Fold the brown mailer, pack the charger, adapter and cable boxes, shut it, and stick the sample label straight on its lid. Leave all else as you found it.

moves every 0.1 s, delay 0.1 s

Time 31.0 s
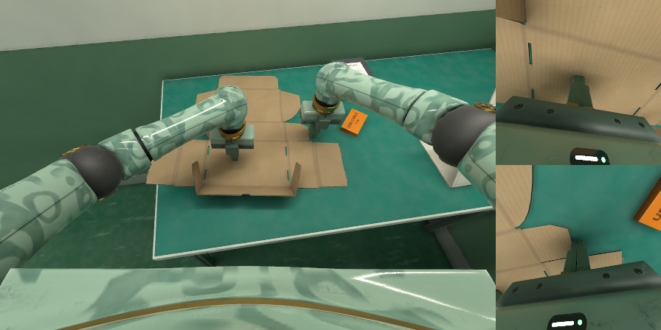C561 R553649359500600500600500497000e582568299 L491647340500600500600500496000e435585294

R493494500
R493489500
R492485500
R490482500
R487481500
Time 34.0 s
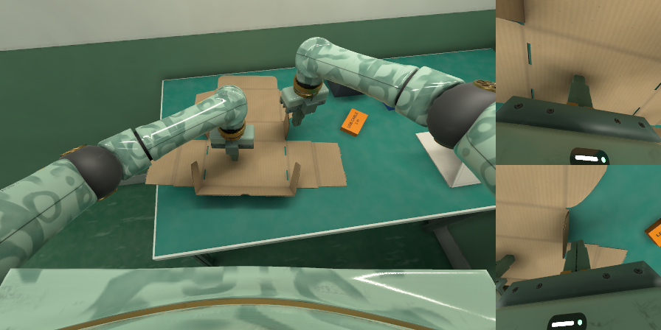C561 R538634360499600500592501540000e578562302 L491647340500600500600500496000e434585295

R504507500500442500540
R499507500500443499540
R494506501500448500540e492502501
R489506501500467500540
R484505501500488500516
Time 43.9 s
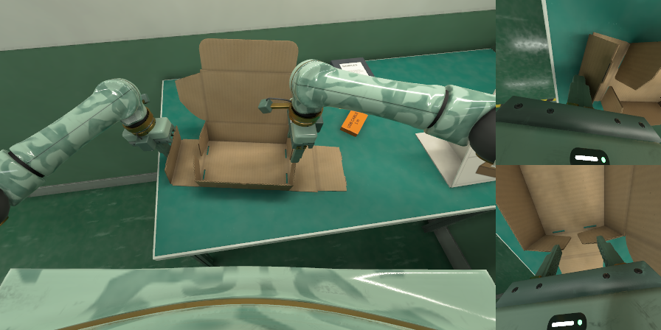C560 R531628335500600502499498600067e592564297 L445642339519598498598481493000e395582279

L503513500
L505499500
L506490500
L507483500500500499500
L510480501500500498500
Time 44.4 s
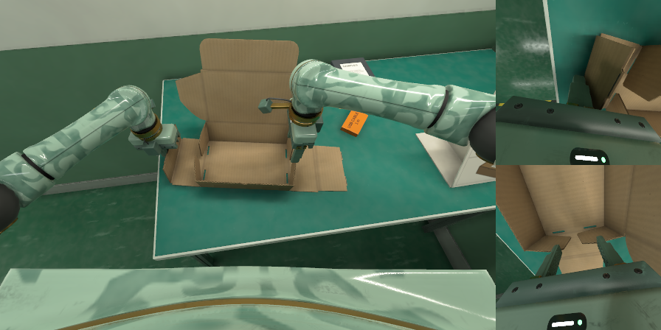C560 R531628335500600502499498600067e593564297 L445644339513599499599487493000e398584279

L512480501500500495512e499497501
L512482501500500491500e497499497
L512486500499500485517
L511489500499500480500
R501508500500500500500 L512492499499500476528
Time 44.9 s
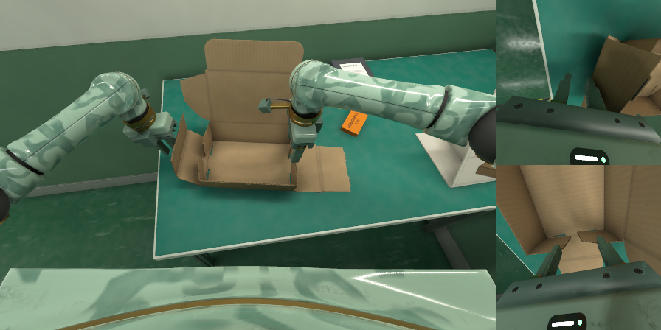C560 R531629335500600502499498600067e592564297 L449635339529596498596471493028e395582279

R501510500502499500500 L513492499498500473500
R501512500505499500484 L522492499498500477511
R502514499508499500500 L535489499500500486500
R502516498515498501471 L541490499500500495496
R503514499524497501500 L537492498500500502500
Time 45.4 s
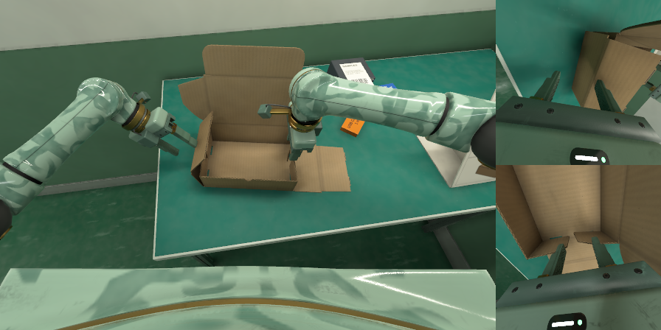C561 R531630335500599513498487599036e594565295 L461630337560580495579440494065e395586275

R501510498523497501487 L529495499501500508492
R500509496511498501500 L522499499501500513500
R500507498502499501500 L514504499501500519494e517496519
L505509500501500527500e521493523
R500506499499500500508 L501510500505499531504
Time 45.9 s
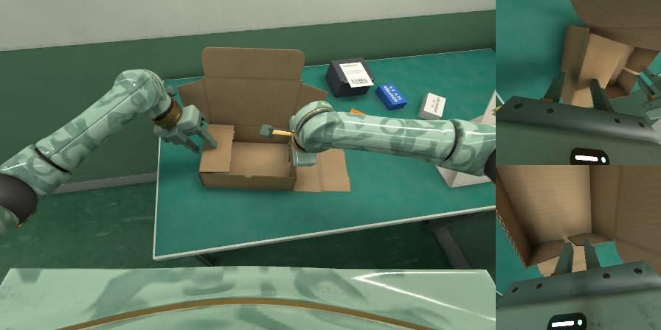C561 R531632335498592539495461592021e599570289 L473630337541591497591459493048e402585282

R500505499 L501508500513498533500
L501509501519498526500
L498510503521498513500
L495511503520499503492
L493511503519500500500
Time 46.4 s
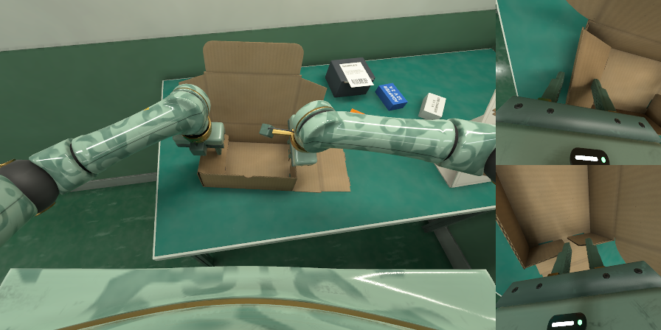C561 R531631336498592540495460592028e599570289 L473634337502597525600500493052e410584288

L493513504516501500487
L494519505512501500500
L491522505507500501490
L490518503
L488517503500499502490
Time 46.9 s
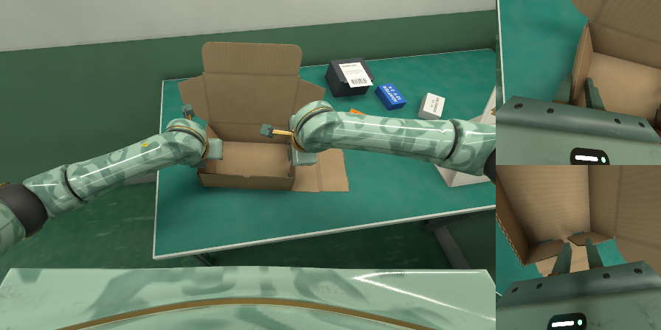C560 R531631336498592540495460591027e598570290 L472638339506588547600498492025e405589281

L486517503499499503490
L487516503499499503490
L488515503499499503491
hold
hold
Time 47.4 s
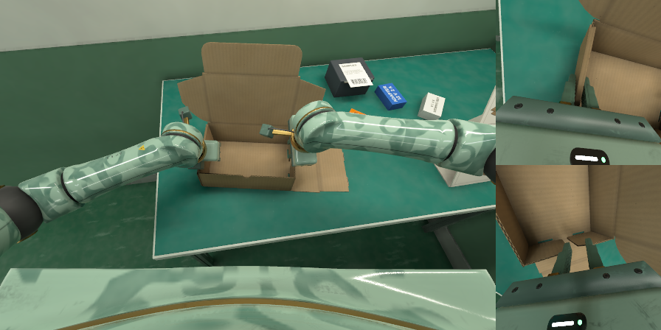C560 R531631336498592540495460591027e598570290 L471640339506588548600498492012e403589279

L491515503
L491518502498499503497
L491520502
L491522501
L491521501500499501500
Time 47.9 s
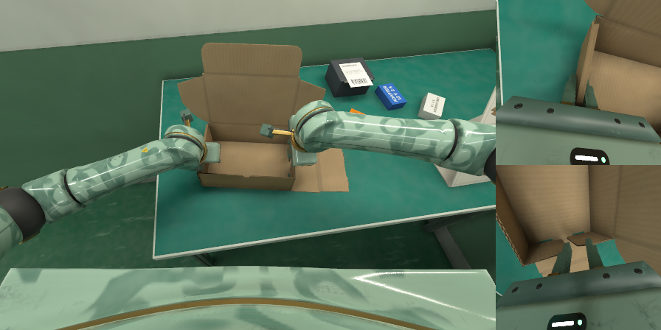C560 R530631336498592540495460592027e598570290 L470642340505588548600499492010e404590279

L491518501501499501500
R499500501500500500500 L499501501500500500500
L499500501499500500500
hold
hold
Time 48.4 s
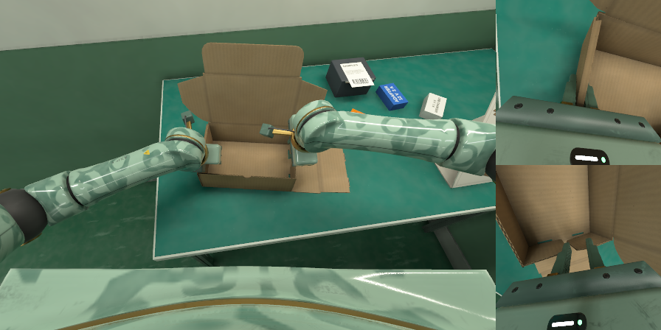C561 R531631335498592540495460592029e599570289 L471643339505588548600499492010e405591278

L499500500501500500496
L499500500501500500508
R500502500
L498501500500499499510
L495502500500499500509
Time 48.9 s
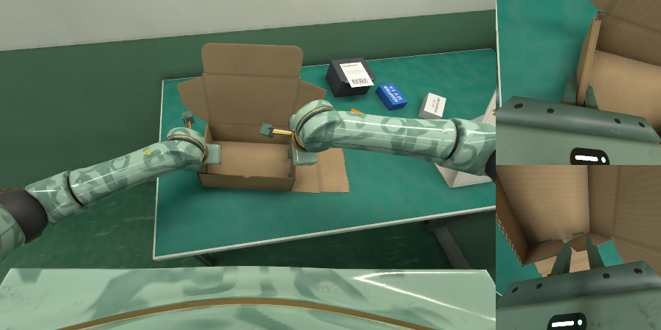C561 R531631336498592540495460592029e599570289 L471643339504588548600500492019e405591278

L492503500499499500493
L493500500
L495499500500500501487
L497498501501500501500
hold
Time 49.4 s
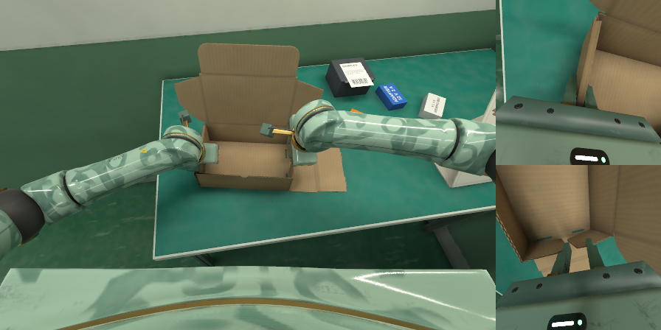C561 R531631335498592539495460592029e599570289 L469643339503588547600500493009e404590278

hold
L500499500501500499497
hold
L500500500
L500504501501500499507
L499507500
L499511500
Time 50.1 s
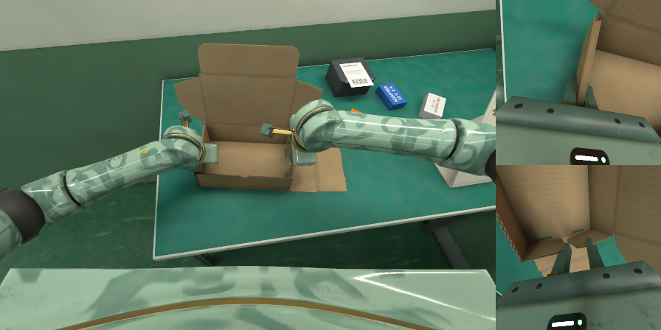C561 R531631336498592540495460592029e599570289 L469644339503588547600500492009e404590278

L499514500
L499514500502499499500
L499514500503499499500
hold
hold
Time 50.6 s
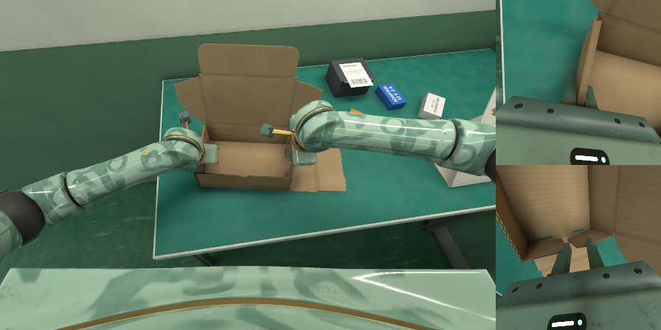C560 R531631336498592540495460591029e599570290 L469644340503587548600500493009e404591278

hold
L500506499500500500511
R500502501498500500500 L500499499499500500513
R501503501493500499500 L500497500
R501504500489500499495 L500496501
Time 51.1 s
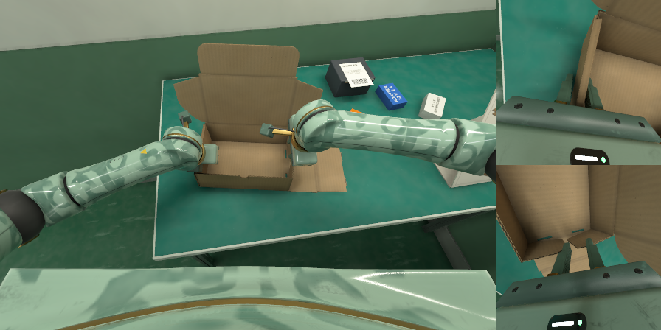C561 R531631335498592539495461592029e599570289 L469644339504589546600500492022e404590277

R500504499489499499500
R500505498490498499496 L500499500500500500500
R500505498492498499500
R500504499494498499500
R500504500496498500500
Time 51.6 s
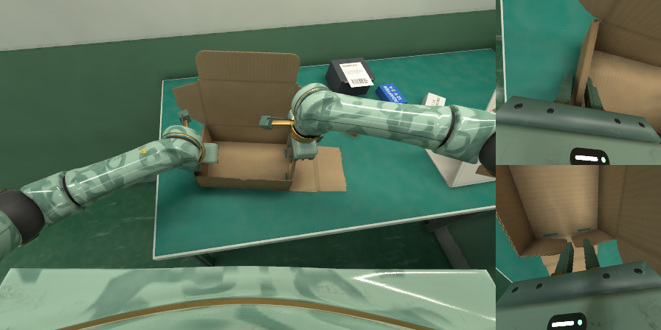C561 R531631335498597523492477597020e596567292 L469643339504588547600500493022e404590277

hold
hold
R501502501488503498500
R502500500477506497500
R501499501474506498500
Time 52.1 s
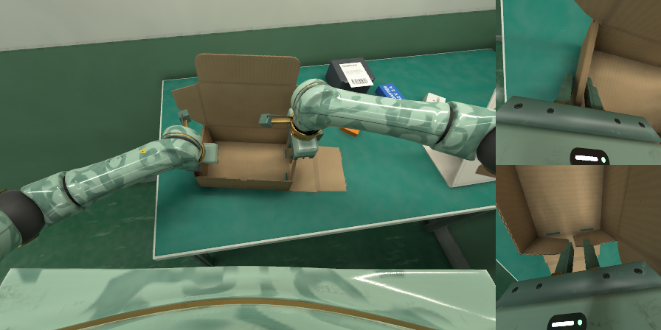C560 R531631334499599514492486599020e594566294 L469643339504588547600500493022e404591278

R501500500477503499503
R501500498486501499500
R501502496494500500511
R500502494498500500500
R501503495499500500511
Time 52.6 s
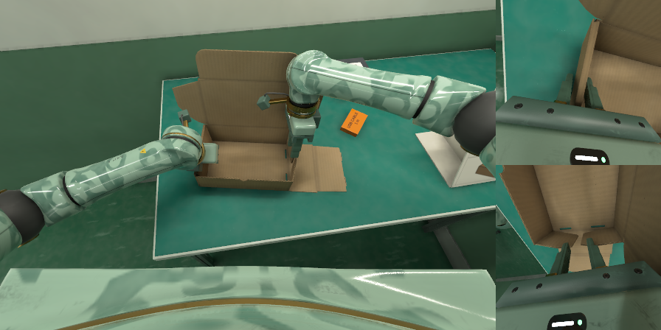C560 R531629333501598483497517598033e587563300 L469643339504588547600500493022e404590278

R501502494500500500500
R500504495501501500509
R500504497505501500500
R501506499509500501496
R501506501509500501500
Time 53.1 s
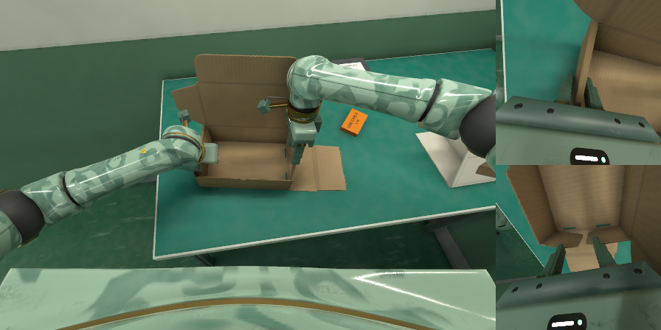C561 R531630331501599486498514599052e589563298 L469643339504588547600500493022e404590277

R500505502507500501500
R499506501505501500500
R499506501504501500497
R500506500503501500500
hold
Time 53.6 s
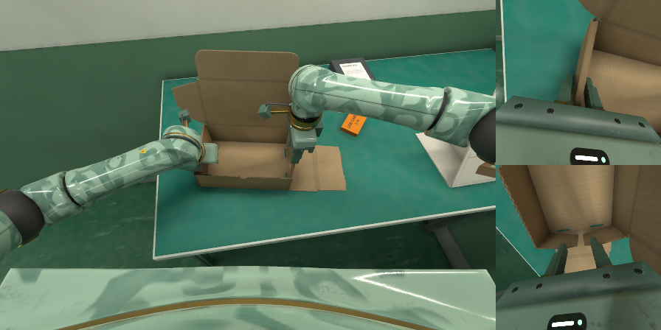C561 R531630332500600499498501600044e592564296 L469643339504588547600500493022e404590277

hold
L499502499498500500490
L499503498496500500478
hold
L501502499
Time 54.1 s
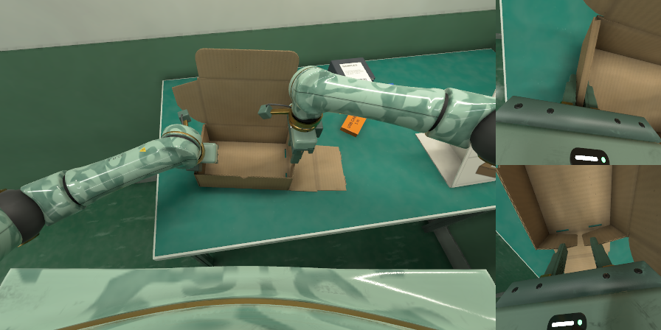C561 R531630332500600501499499600044e593564296 L469643339503589545600500493009e404590278

hold
hold
hold
L501502499
L501505499e499498502
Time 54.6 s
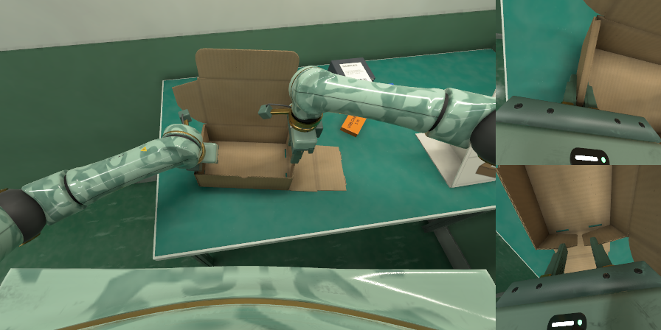C561 R531630332500600501499499600044e593564296 L469643339503589545600501493008e405590278

L500509499
L500513499
L500516499499500499500
L500516500501500499500
L500515501503500499500
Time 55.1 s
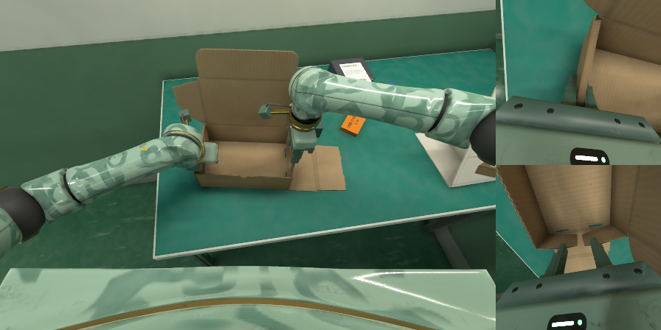C560 R531630333500600502499498600044e593564297 L468644340503589545600501493008e404590279

L501513503506500499500
L501512504507500499500
L501512504506500499509
hold
hold
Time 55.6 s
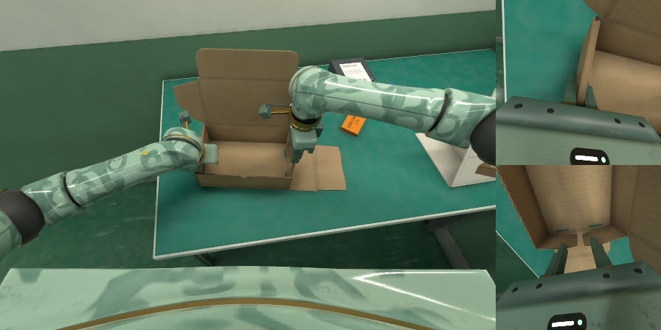C560 R531630333500600501499499600044e593564297 L469644340503587549600500493009e404591278

hold
hold
hold
hold
L501509502
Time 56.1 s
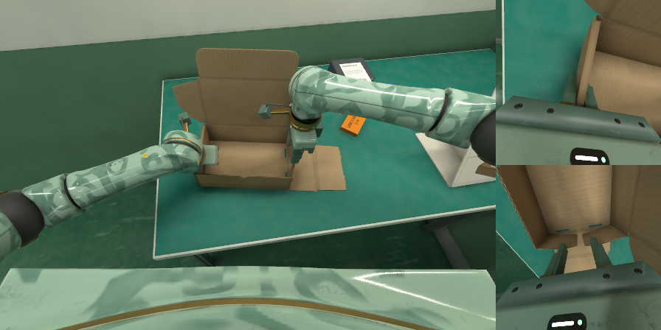C560 R531630332500600501499499600044e593564297 L469644340503586551600500493010e404591277

hold
hold
R500500499499500500504 L500509500499500499500
R502495499499502500493 L500508499496500499500
R510493499500513500500
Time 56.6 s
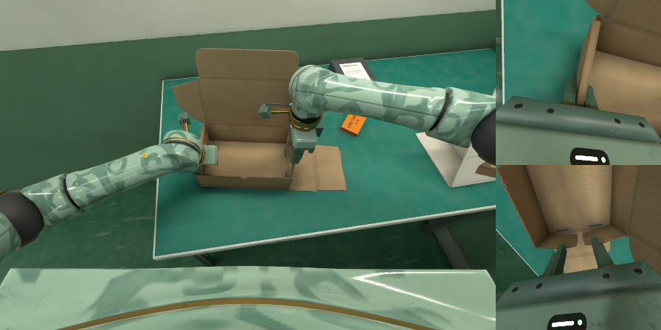C560 R531630332500600500499500600048e593564296 L469644340504587549600500493010e404591277

R518492499500524500489 L501507500499500500500
R522494498499530500500
R524496498499531500492
R525498498499531500500
R526501499500530500495
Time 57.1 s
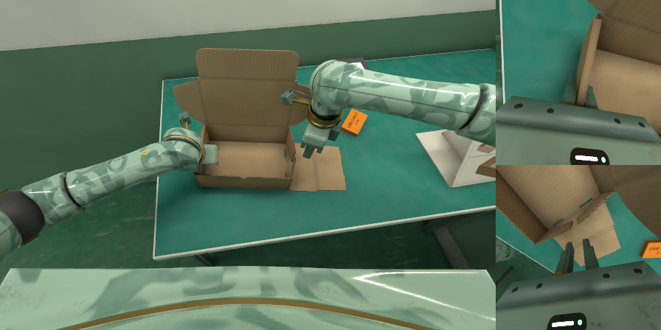C560 R541626330500600500544500590019e601560293 L469644339503588548600500493010e404591277

R527506500500530500500
R528510500499530500496
R529512500499530500500
R530513501500530500500
R530514501500530500500
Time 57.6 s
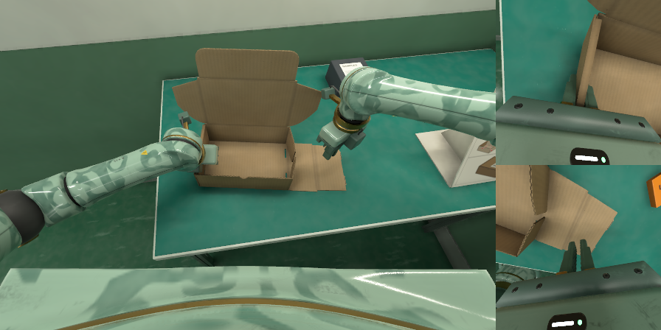C560 R556630330500600499585501553009e610559286 L469644339503588547600500493010e404591277

R529513501500530500491
R527513501500531499500
R525515501500529500500
R523523500500521500500
R520530500500512500500
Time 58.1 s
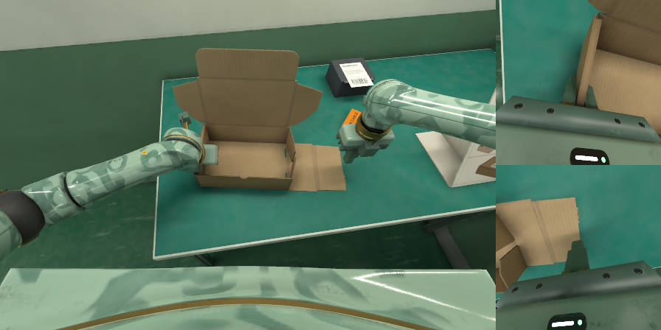C560 R571638330499600500600501501000e616560279 L469644339503588547600500493010e404591277

R512527500500505500500
R504520501
R501514501
R500511500
R500508500
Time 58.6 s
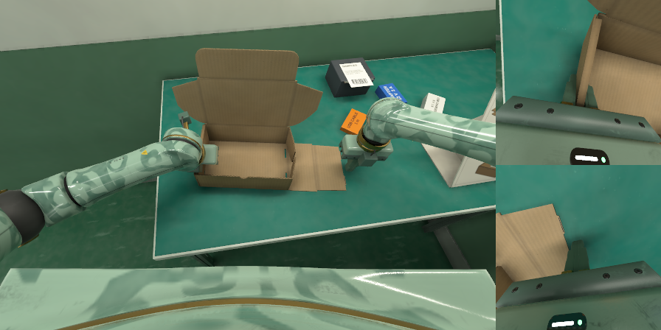C560 R575649330499600500600501494000e616565278 L469645340503588547600500493010e404591278

hold
hold
R495505501
R490503502
R488502502
R489502501
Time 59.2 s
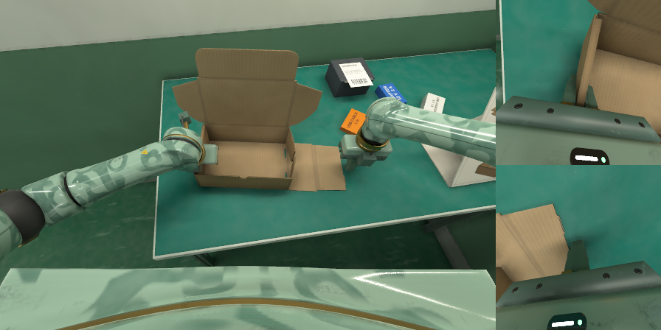C560 R574649330500600500600500493000e615565278 L468644340503588547600500493010e404591278

R495499501
R495496500
R494490501
R493484501
R490480501
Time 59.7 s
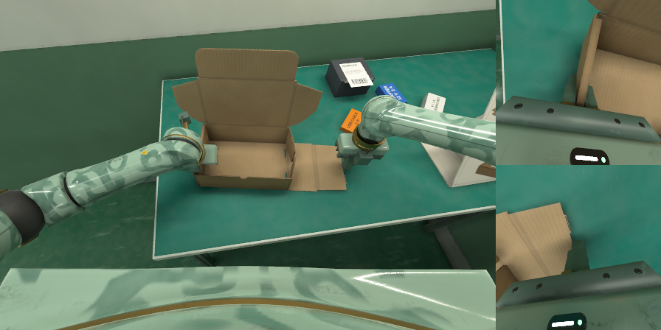C560 R572647330500600500600500493000e614564279 L468644339503588547600500493010e404591278

R488480501
R485482501
R483484501
R480488501
R478492501
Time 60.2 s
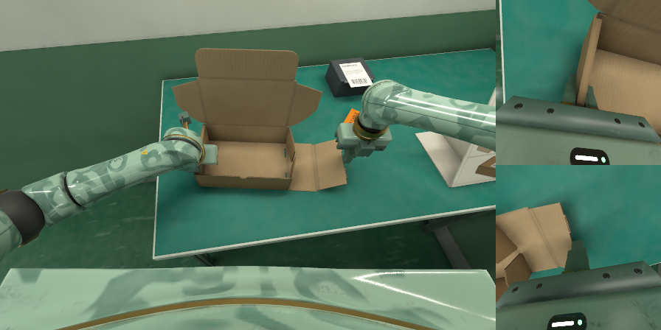C560 R568637330501600499600499493000e615560281 L468645340503588547600500493010e404591278

R472495501501499506500
R466498501501499512500
R468503502501500516500
R476506502501500517500
R488516501500500512500
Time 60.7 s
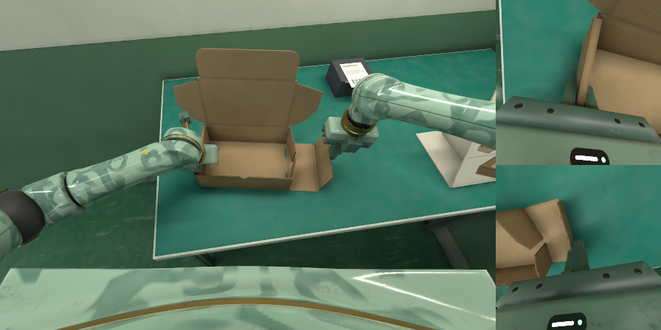C560 R556634331487599501599513494000e613561282 L469644339504588547600500493010e404591277

R498526500500500504500
R503532500500500496500
R503532500500500492500
R498520500500500494500
R493507500
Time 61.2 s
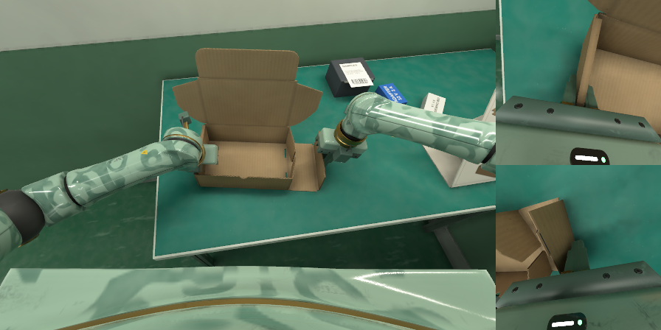C560 R554646331484599501598516493000e610568282 L468644339503588547600500493010e404591278

R492495500
R491488500
R489482500500499502500
R486480500500499504512
R485481500500500508500
